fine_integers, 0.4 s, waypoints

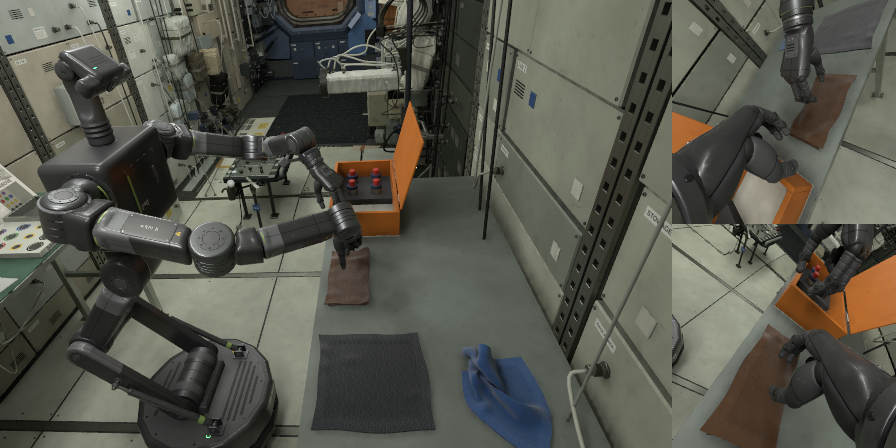R 593 -10 88, -1 0 -100, 0 100 0, 46, tips 15 16 124, 23 78 125, 6 78 125, -10 40 66, -21 39 59. L 544 151 163, 0 1 -100, -82 57 1, 40, tips 15 -19 124, 24 -74 125, 6 -75 125, -10 -40 66, -21 -40 59. Base. Camera 687 -907 797, -10 83 -55, 99 7 -7
59324,-1046,8789,70,-31342,74,4632,1486,1638,12424,2335,7759,12506,603,7780,12482,-990,4011,6577,-2138,3865,5923,54424,15050,16289,14533,-27845,-102,4007,1476,-1927,12432,2376,-7416,12518,628,-7451,12486,-1011,-4049,6575,-2116,-3952,5886,0,0,0

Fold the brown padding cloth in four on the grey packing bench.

59084,-413,4616,-75,-31466,-412,5726,1495,1035,12419,2333,8252,12479,601,8311,12576,-994,4001,6575,-2112,3868,5925,54432,15117,16220,14534,-27846,-105,4002,1472,-1904,12418,2372,-7409,12516,634,-7478,12487,-1017,-4025,6587,-2143,-3968,5849,-1,2,0
